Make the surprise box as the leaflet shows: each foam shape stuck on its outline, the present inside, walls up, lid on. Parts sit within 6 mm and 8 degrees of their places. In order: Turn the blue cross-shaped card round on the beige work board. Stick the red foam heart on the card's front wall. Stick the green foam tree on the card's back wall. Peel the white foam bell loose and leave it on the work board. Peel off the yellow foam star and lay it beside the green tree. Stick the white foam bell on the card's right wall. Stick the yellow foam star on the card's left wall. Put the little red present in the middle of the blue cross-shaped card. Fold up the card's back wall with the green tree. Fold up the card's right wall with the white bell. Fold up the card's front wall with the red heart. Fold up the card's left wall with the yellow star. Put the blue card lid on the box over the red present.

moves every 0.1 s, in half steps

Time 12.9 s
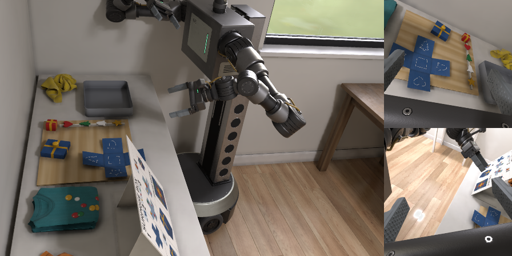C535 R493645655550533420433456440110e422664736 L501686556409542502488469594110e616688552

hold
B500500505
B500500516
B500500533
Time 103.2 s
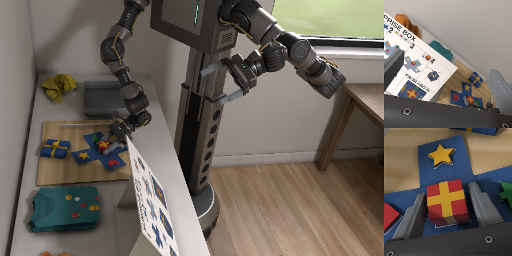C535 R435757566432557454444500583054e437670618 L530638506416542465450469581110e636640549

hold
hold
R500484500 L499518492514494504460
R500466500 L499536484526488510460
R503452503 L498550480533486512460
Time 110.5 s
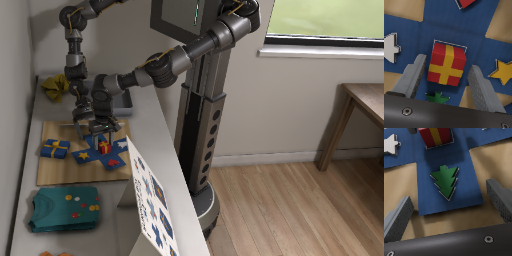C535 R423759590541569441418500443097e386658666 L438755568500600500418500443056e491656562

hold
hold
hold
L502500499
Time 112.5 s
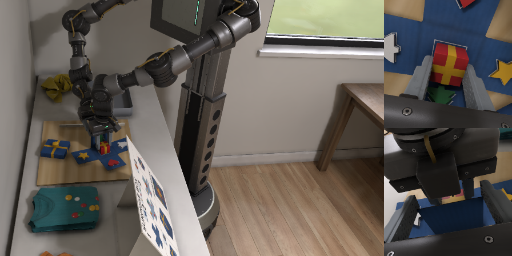C535 R435740572552542425418500443082e389662665 L438755568500600500418500443039e490656562

R500518500
R497522503
R497524505
hold
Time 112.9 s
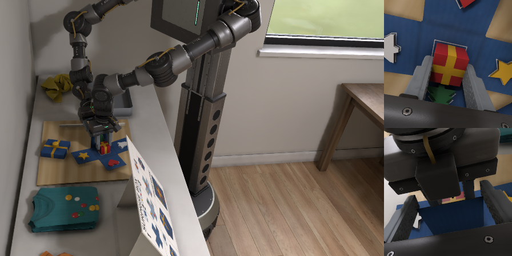C535 R436740571552540424418500443082e390664665 L438755568500600500418500443039e490656563

R496524506
hold
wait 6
R496512508
R496502508505500503508
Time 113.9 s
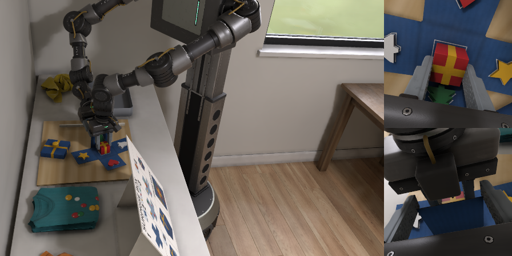C535 R435740572552541425418500443082e390664665 L438755568500600500418500443039e490656562

R496500506505500503500
R497500505
R490500514505500503500
R483500524507500502500
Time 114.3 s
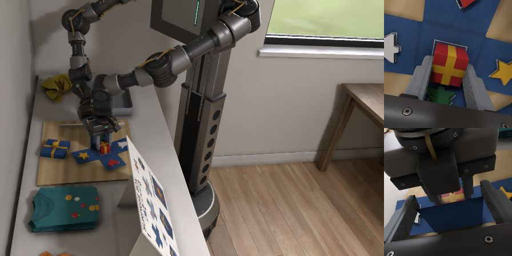C535 R434740574551544426418500443082e389662666 L438755568500600500418500443039e490656562

R479502528508500504500
R483504524
R487504517503500503500e491486505
R491502511 L501508497
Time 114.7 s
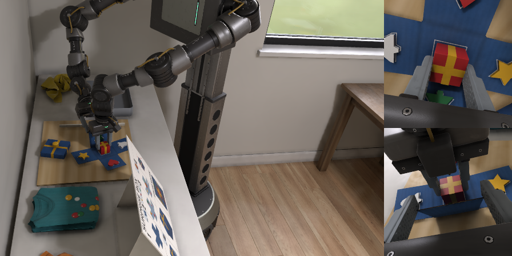C535 R431741578550547427418500443082e386659668 L438755568500600500418500443039e490656562

R496500506503500501500 L501500497
R499500503502498499500 L501492497
R496500499500494500500 L502492499498508501500
R495500497500488500500 L501494502500518500500
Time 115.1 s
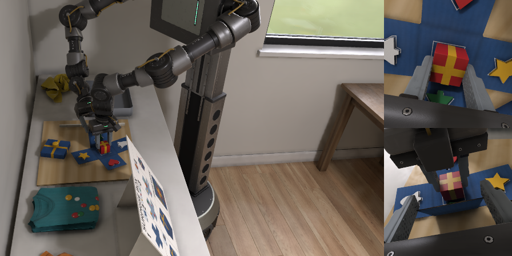C535 R430741578552547429419500441082e386658668 L438754568500600500416500446039e491655561

R494500494500482500500 L501500502500528500500
R494500494500478500500 L500500500500534500500
R491500492500476500500 L500500500500538500500
R491500492500476500500 L499500498500538500500
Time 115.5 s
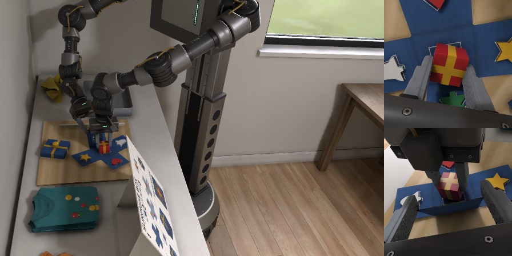C535 R429741577563547438429500429082e386656662 L438754568500600500405500468039e490654561

R493500492501476502500 L500500500500536500500
R493500492501478502500 L500500500500536500500
R495502491500478500500 L501500502500538500500
R494500489500476500500 L502500499500538500500
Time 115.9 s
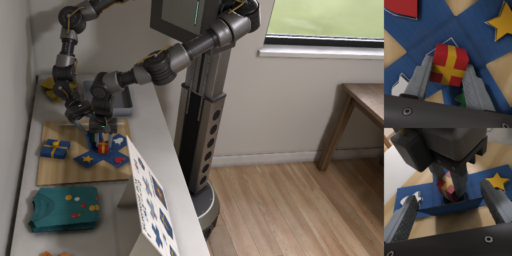C535 R427741575572547449442500419082e388655654 L438754568500600500400500494039e489653561

R494500489500476500500 L502500499500536500500
R494500489500476500500 L499500498500536500500
R497502490500476500500 L500500500500538500500
R497502490500476500500 L500498500500538500500
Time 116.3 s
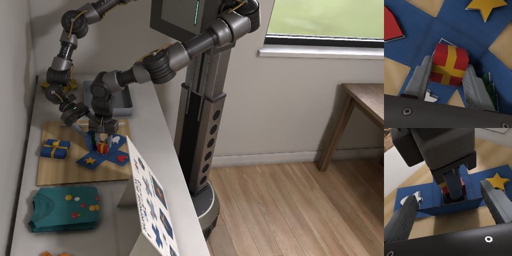C535 R426741574579547460455500411082e393656645 L438754567500600500401500517039e489652561

R498502492500480500500 L501500502500532500500
R498500494500484500510 L501500502500524500500
R499500496501492502508 L500500500500514500500
hold
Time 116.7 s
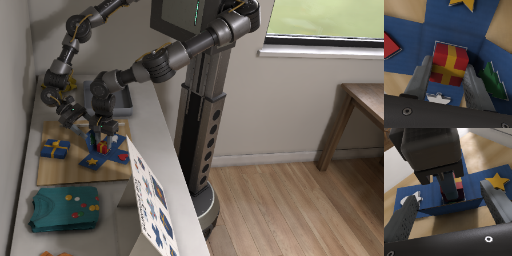C535 R426741572582548470465500406082e399658638 L438754567500600500406500535039e488651561

R500500500500500500500
hold
hold
hold
hold
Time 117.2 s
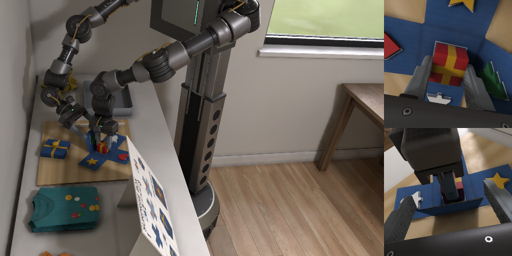C535 R426741572583547470465500406090e399658638 L438754567500600500406500535039e488651561

R491488505
R480478509
R468472510
R466476513500502500507
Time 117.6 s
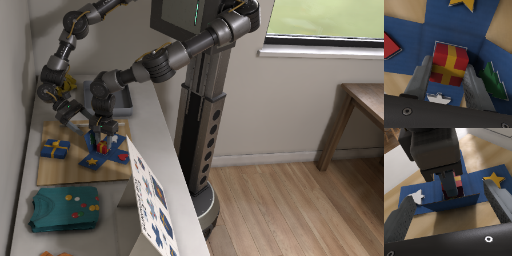C535 R421737574583548469465500406090e396655640 L438754568500600500406500535039e488651561

R476490516500510500500
R493502519501518502500
R505510522501528502500
R506510525501536502500
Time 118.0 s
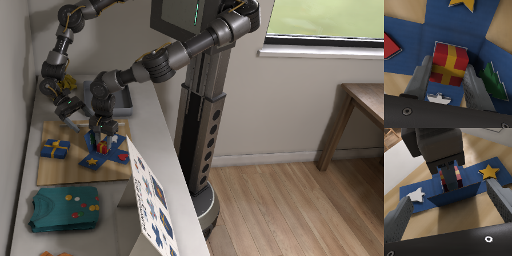C535 R420737578577548458452500412097e389651648 L438754567500600500406500535039e488651561

R510514530503540501500
R512512530501540502500
R516514529501538502500
R515514527503540501500
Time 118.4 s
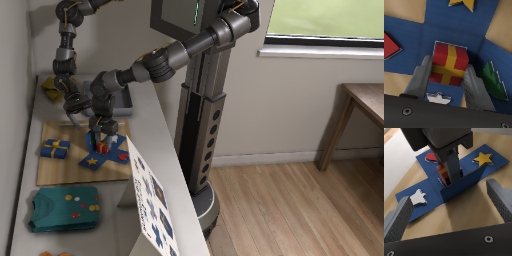C535 R422740584561550439429500429097e383652664 L438754568500600500406500535039e488651561

R519514525503540501500
R521514525503540501500
R523514526503540503500
R524514524503540501500
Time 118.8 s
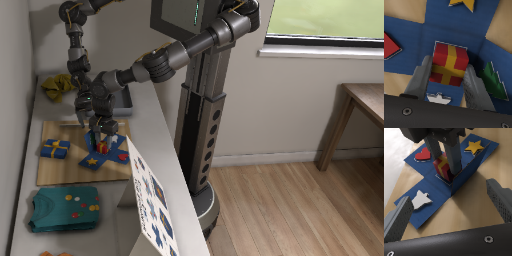C535 R427743589541552425412500452097e383656677 L438754568500600500406500535039e488651561

R528514521503538501500
R529516518503538501500
R531514517503540501500
R532514515503540501500
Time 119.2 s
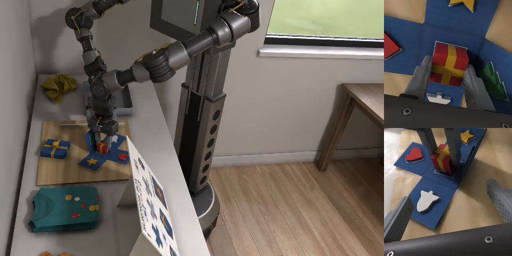C535 R432745592522554418403500475097e388665684 L438754568500600500406500535039e488651561

R535514512503540501500
R535514510503540501500e551560507
R537514509502540499500e559564500
R538514507502540499500
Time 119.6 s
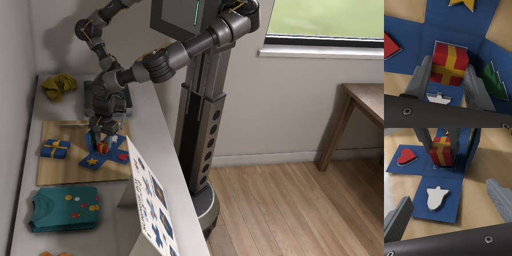C535 R440749595495556417400501506097e398677686 L438754568500600500406500535039e488651560

R539514502503540501500
R538514500503538501500
R533512498502532499500
R527510498502526499500
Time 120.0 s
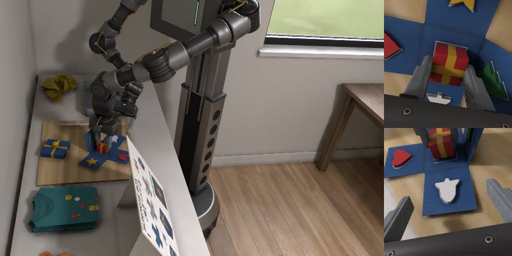C535 R446751595477557421404501528097e415690685 L438754568500600500406500535039e488651560

R514506498501516502500
hold
hold
hold
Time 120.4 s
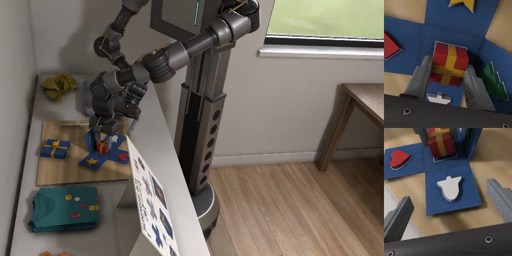C535 R448752595471557423406500535097e420693684 L438754568500600500406500535039e488651560

R496516495 L499500503
R493530492 L499500503
R495530491 L499500503
R499520496 L500502500500498500500
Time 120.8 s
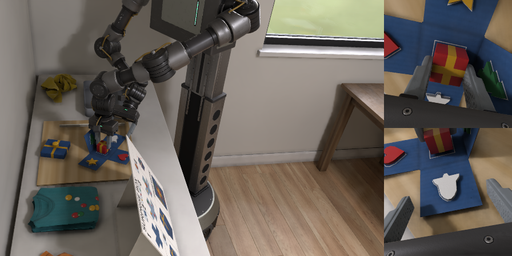C535 R447756593471557423406500535097e421693683 L438754568500600500406500535039e488651561

R500512500 L500504500
R501508502 L500504500
hold
R502500499500498500482 L500502500
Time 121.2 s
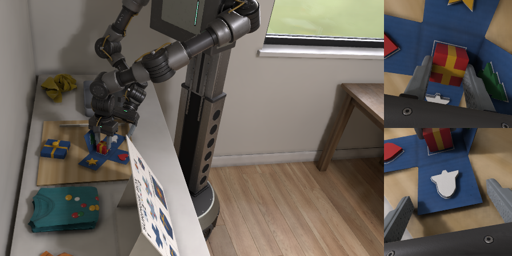C535 R447758593471557423406500535097e422694683 L438755568500600500406500534039e488651562

L500506500
R500498500 L500510500
R499490498498500501500
R497480497496500501500
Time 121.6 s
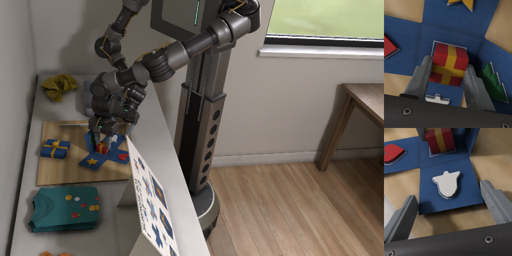C535 R447758593472557423406500534082e421693683 L438755568500600500406500534039e488652563

R496468493494500502500
R494462489494502502500
R492458482492502502500e490494489
R491460478492502501500
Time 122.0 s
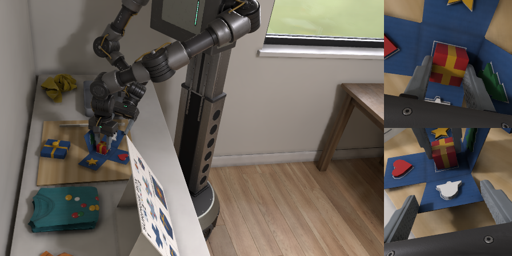C535 R446749591471553420406499534082e420693682 L438755568500600500406500534039e488652563

R490464474492502501500
R488466470492500501500
R486470464490502501500
R485474461492502501500
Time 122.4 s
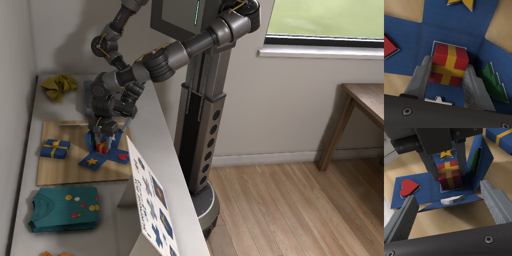C535 R444743585470548418406500534082e418691679 L438755568500600500406500534039e487652563

R485482461492500502500
R485488459492500502500
R484494457492500502500
R483498455494500502490
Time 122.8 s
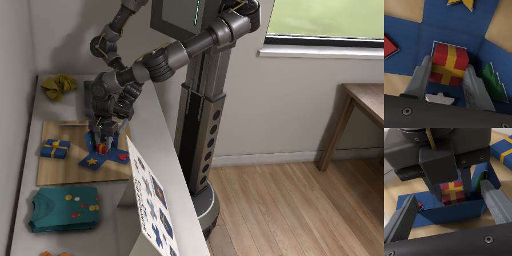C535 R441739576469543415406501535082e418691675 L438755568500600500406500534039e487652563

R486504463495500504500
R489508472
R493512485
R497518497
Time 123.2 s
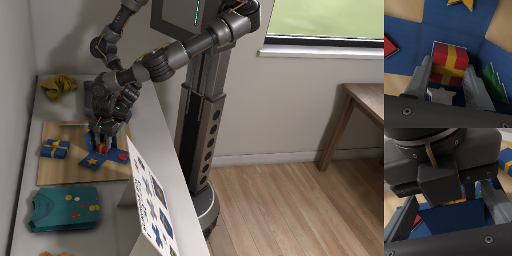C535 R439740571468540414406501535082e418690671 L438755568500600500406500534039e487652563

R501522502
R502524506
R502526508
hold
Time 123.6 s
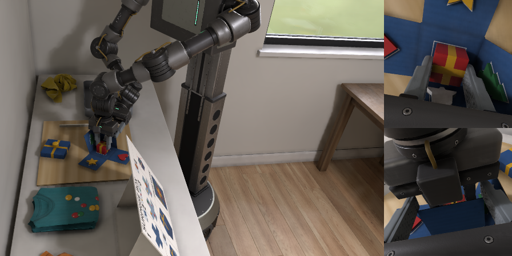C535 R439740571468538413406500535082e419691671 L438755568500600500406500534039e487652563

hold
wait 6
R502512508
R502502508506498498508
R501500504
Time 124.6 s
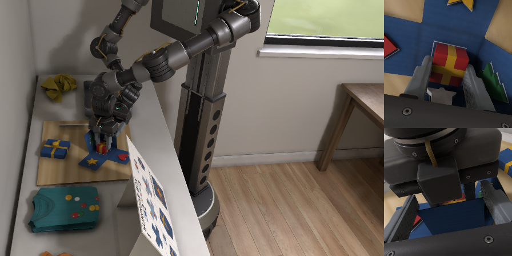C535 R439740571468539414406500535082e419691671 L438755568500600500406500534039e488652563

R501500504504500499500e491494497
R505498515506500498500
R509498527506500498500
R511500534506500498500
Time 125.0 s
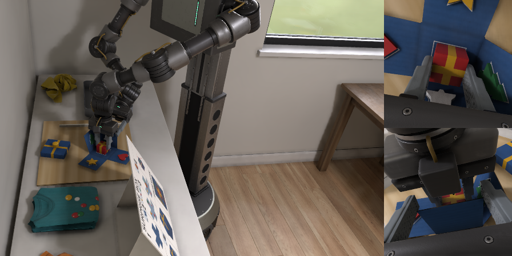C535 R440740574469543415406500535082e417690672 L438755568500600500406500534039e488652562

R512500536508500498500
R509500527
R505500515503500497500
R502500508 L503502501
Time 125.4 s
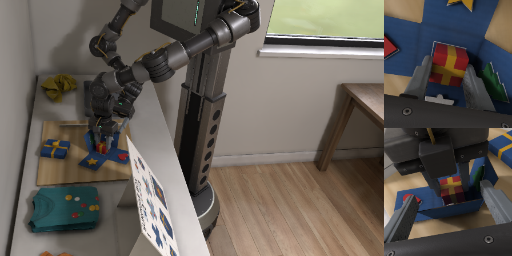C535 R442740579469546417406500535082e417690676 L437755568500600500406500534039e488652562

R501500504500498500500 L502494499
R497500503500490500500 L502492499
R492500502500480500500
R486500502500470500500
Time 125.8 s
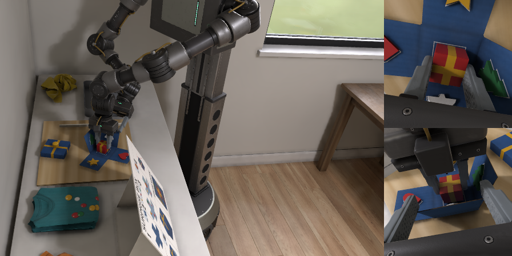C535 R442740580473547416405500531082e413688677 L438754568500600500406500534039e488651561

R484502503500464500500
R482502504500460500500
R484502501500460500500
R483500499500460500500
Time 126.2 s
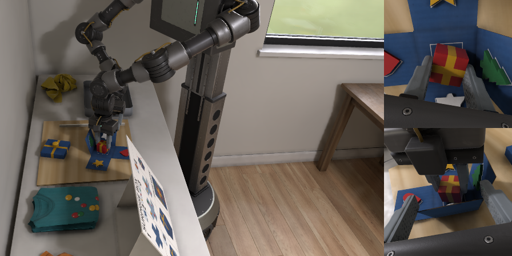C535 R438740581498546411400500503082e399677679 L438754568500600500406500534039e488651561

R485500499502460499500
R481500500502460499500e455444483
R480502498502460499500
R482502495500460500500
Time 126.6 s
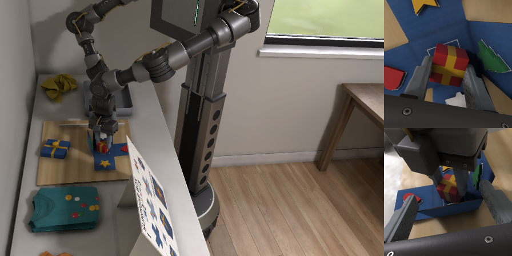C535 R434740580522547414403500475082e390666677 L438754568500600500406500534039e488651561

R484500495500460500500
R485500492500460500500
R484500490500460500500
R486500490500460500500
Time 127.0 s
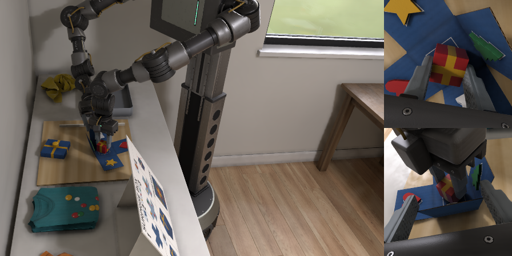C535 R431740579543546422412500452082e386659671 L438754568500600500406500534039e488651561

R488498489501460502500
R487498487501462502500
R489500487500462500500
R489500487500460500500
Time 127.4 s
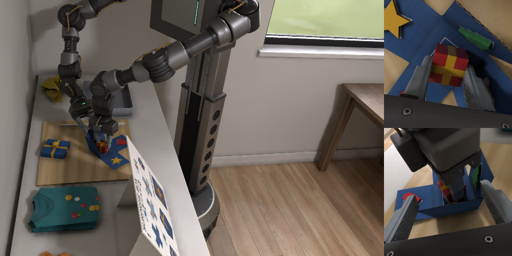C535 R428740577564547439431500427082e386655660 L438754568500600500406500534039e488651561

R491500486500460500500
R491500486500460500500
R493502485500462500500
R493500485500466500500
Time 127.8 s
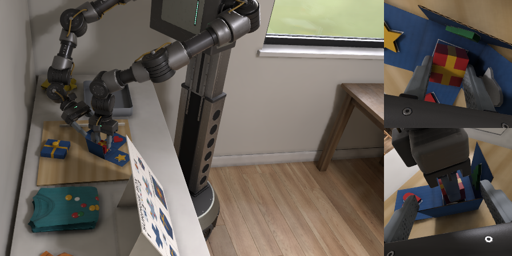C535 R426740574579546460454500411082e393656646 L438754568500600500406500534039e488651561

R498502488501474502510
R500502494501486502508
hold
hold
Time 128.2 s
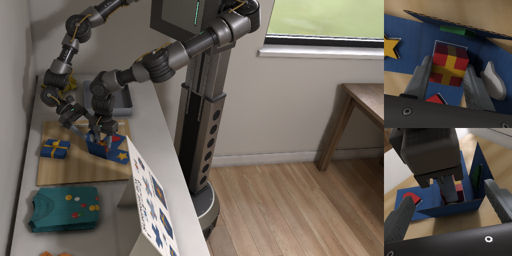C535 R426740572583547470466500406090e399657638 L438754568500600500406500534039e488651561

hold
hold
R500498500
hold
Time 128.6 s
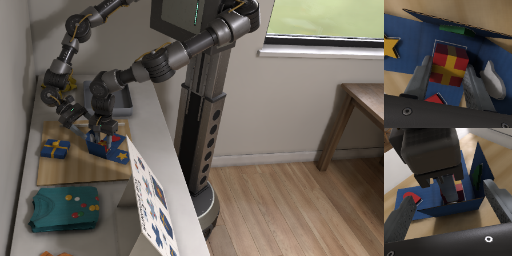C535 R426740572583547470465500406090e399657639 L438754568500600500406500534039e488651561

hold
hold
hold
hold
R490490503
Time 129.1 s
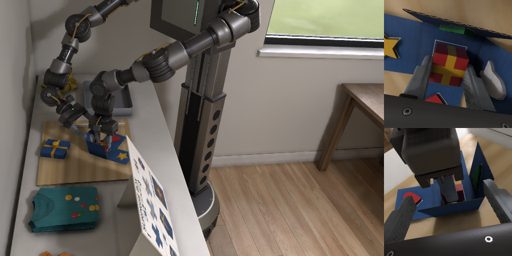C535 R426740572583547470465500406090e398657639 L438754568500600500406500534039e488651561

R482478508
R468472512
R466478513500500500507
R476490516500508500500
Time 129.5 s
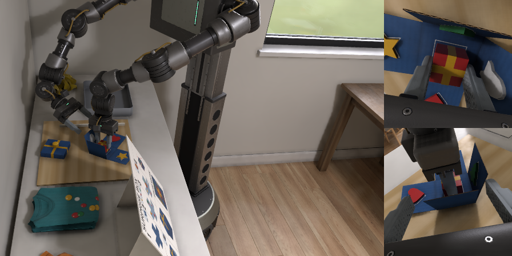C535 R420735575583547469465500406097e394653641 L438754568500600500406500534039e488651561

R493502517500518500500
R503510522501530502500
R507512527501536502500
R510512530501540502500
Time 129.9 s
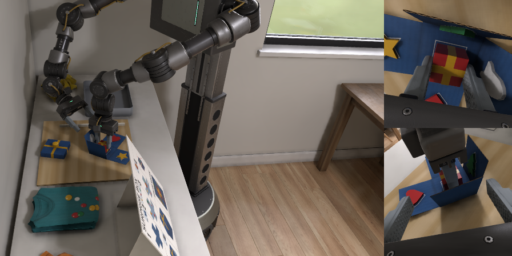C535 R420737578575548455449500414097e387651652 L438754568500600500406500534039e488651561

R511514528501540502500
R513514527503540503500
R515514527503540503500
R517514526503538501500
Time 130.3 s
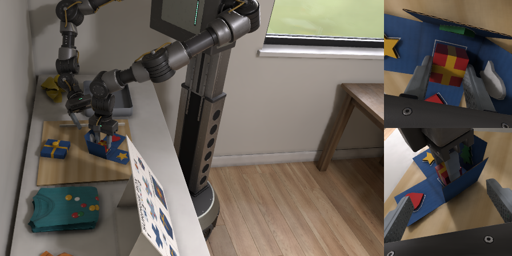C535 R423740585557551435424500434097e383652668 L438754568500600500406500534039e488651561

R521516527503538501500
R523516524503540501500
R524514524503540501500e512530542
R526514521503540501500
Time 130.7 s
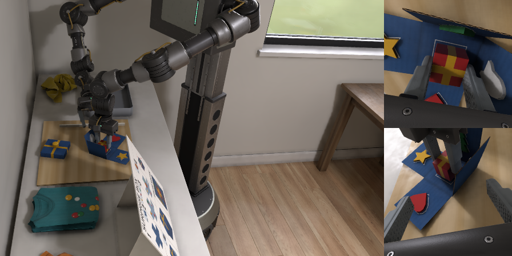C535 R428743590536552423409500458097e384658678 L438754568500600500406500534039e488651561

R528514521503540501500
R531516517503540501500
R532516515503540501500
R535514512503538501500
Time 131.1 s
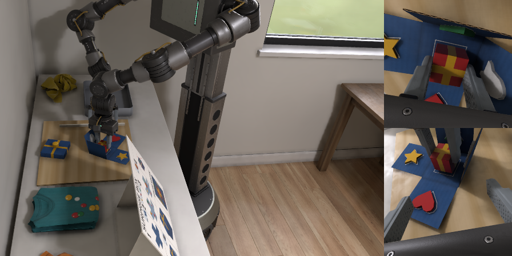C535 R434746593513554417401500485097e390667685 L438754568500600500406500534039e488651561

R535514512503538501500
R536514507503540501500
R537516505503540501500
R539516504502540499500e579568491
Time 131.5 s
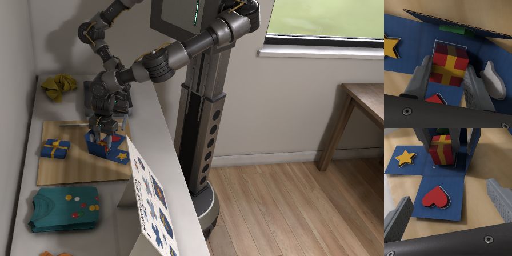C535 R441750595490556418401500512097e402680686 L438754568500600500406500534039e488651561

R537514503502538499500
R534512500502534499500
R527510498503526501500
R514506498501516502500
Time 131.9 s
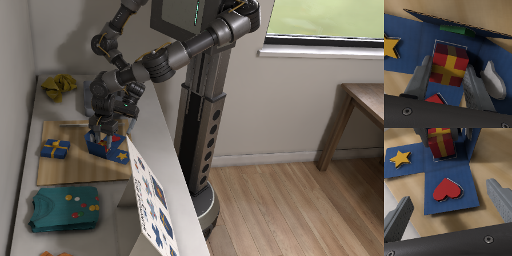C535 R447752595473557423406500533097e417691684 L438754568500600500406500534039e488651561

hold
hold
hold
hold
